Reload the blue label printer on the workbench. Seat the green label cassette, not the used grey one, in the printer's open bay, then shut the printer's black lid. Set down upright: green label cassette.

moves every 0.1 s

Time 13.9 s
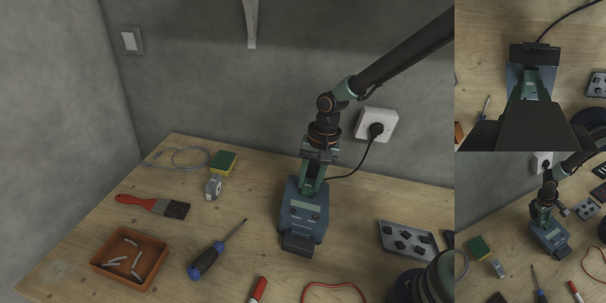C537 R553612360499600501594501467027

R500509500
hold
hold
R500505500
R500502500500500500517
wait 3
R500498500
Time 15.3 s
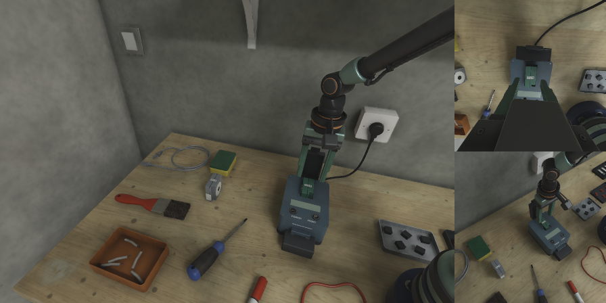C537 R553600361499600501594501467044

R504456512499500500470
R508467522
R511480532
R513492539
R514500540500500500500
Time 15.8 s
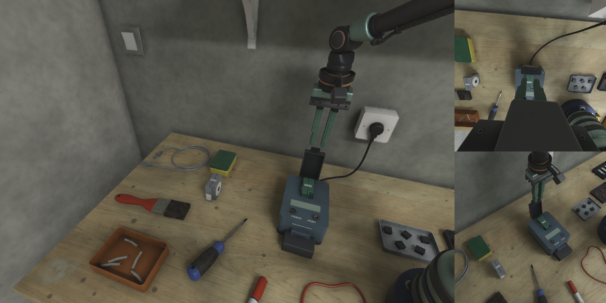C537 R557585374500600500594500467014

R511511531
R507520520
R502524507
R498523496
R495515485
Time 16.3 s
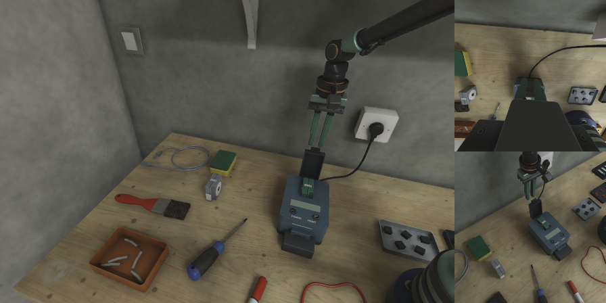C537 R560594382500600500594500467014

R493506478
R491500475
R490500473
R490503471
R490506469
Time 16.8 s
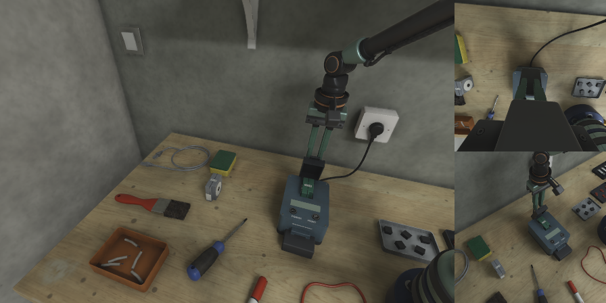C537 R556596369500600501594501467014

R490511470
R491515473
R492518477
R493520481
R496519487
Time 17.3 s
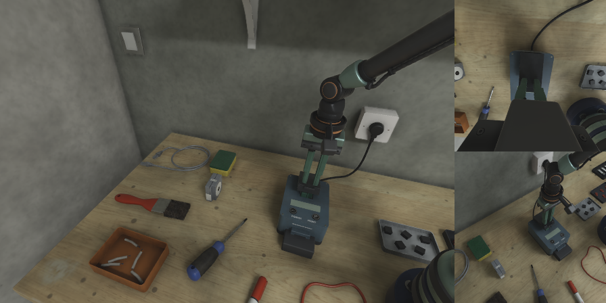C537 R551604356500600501594501467014

R498516492
R499513496
R499513496
R499514496
hold
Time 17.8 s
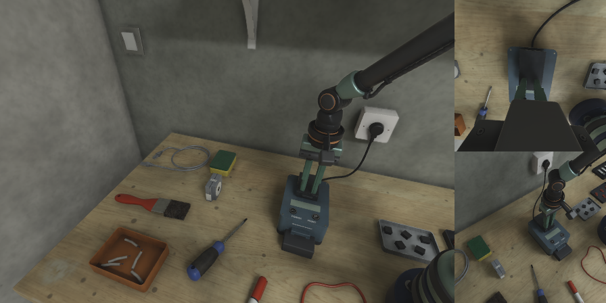C537 R551608354500600501594501467015

hold
hold
R499505497
R499496497
R499481497
R500465500500500500540
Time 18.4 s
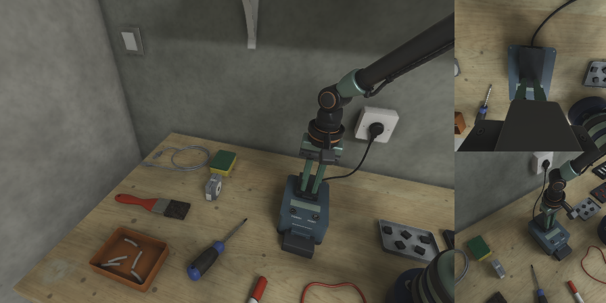C537 R551605353500600500594500467014

R500462501500500500540
R500467500500500500540
R500477500500500500536
R500486500
R501494500
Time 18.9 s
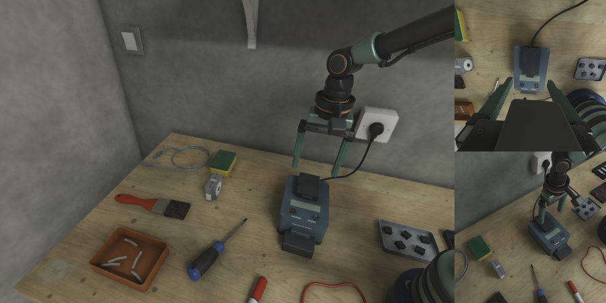C537 R551590353500600500594500467080

hold
hold
hold
hold
hold
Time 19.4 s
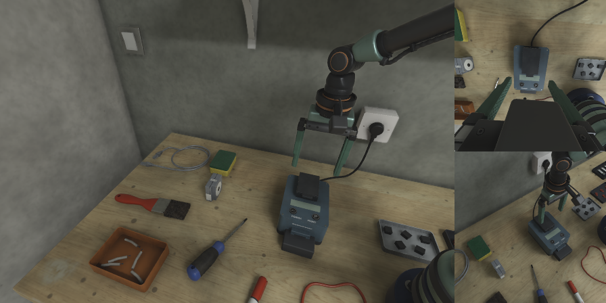C537 R551590353500600500594500467080

hold
hold
hold
hold
hold
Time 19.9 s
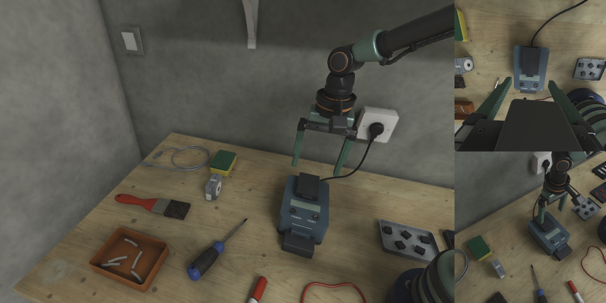C537 R551590353500600500594500467080

done
